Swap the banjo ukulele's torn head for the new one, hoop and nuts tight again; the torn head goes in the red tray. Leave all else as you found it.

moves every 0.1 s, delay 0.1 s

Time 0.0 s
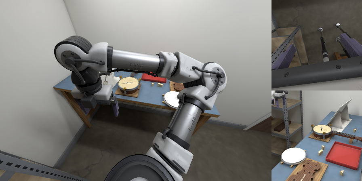C541 R467577303499600501600501490110e555541309

hold
R500497500
R500490500e500491500
R500482500e500482500
R500476500e500476500
R500476500e500476500
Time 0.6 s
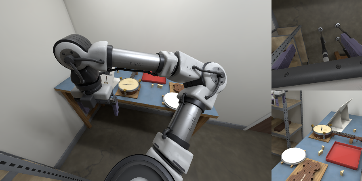C541 R467576303499600501600501490110e555542309

R500478500e500477500
R500485500e500482500
hold
hold
hold
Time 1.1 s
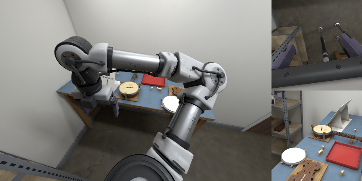C541 R467577303499600501600501490110e555541309

R500499500
hold
B501501500
B507507500
B516517500
B526526500
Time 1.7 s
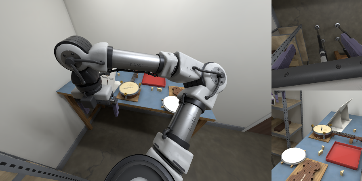C541 R467576304499600501600501490110e555542309

B532532500
B532532500
B527528500
B519520500
B509509500
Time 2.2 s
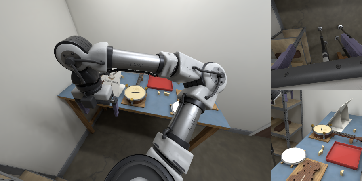C542 R467577303500600501600500490110e556541307

hold
hold
hold
hold
hold
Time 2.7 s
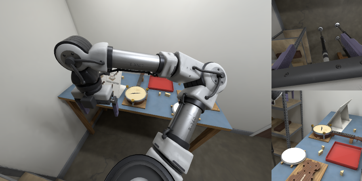C541 R467577303499600501600501490110e555541309

hold
R504506509500519500500
R508512520499539499500
R512515527499551499500e514497486
R513516528500555500500e511508494
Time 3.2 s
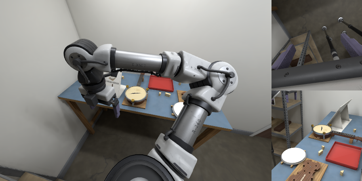C541 R469580309500600500590499457110e557539305

R512517529501556500500e511508494
R512517530501557500500e510508495
R512516529501557499500e508506496
R512517529500557500500e507509499
R513517529501557500500e506505497
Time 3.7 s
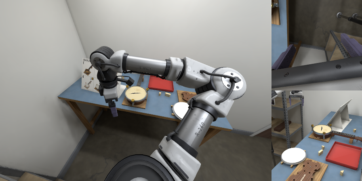C541 R476588324500600500511500401110e562542303

R513517529501557500500e505508499
R512517529501557499500e503506500
R512517530500557500500e502510503
R513516530500557500500e502504500
R513517529500557500500e502511504
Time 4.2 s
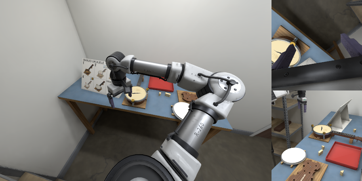C541 R483597339500600499421499439110e565547302

R512516529501557499500e500508504
R512517529501557499500e498502503
R513517530501557499500e498502503
R512516529500557500500e499509506
R512517529500557500500e497508507
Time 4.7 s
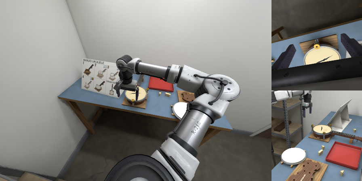C541 R489606354500600500406500535110e565549304

R512517529500557499500
R512518529501557499500
R511519527501555500500
R508521518501549500500
R505520509500540500500
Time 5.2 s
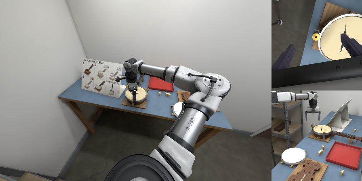C541 R495616368500600500479500598110e562550307

R502513503500523500500
R500505501
R499500500500501500500
hold
R500500500
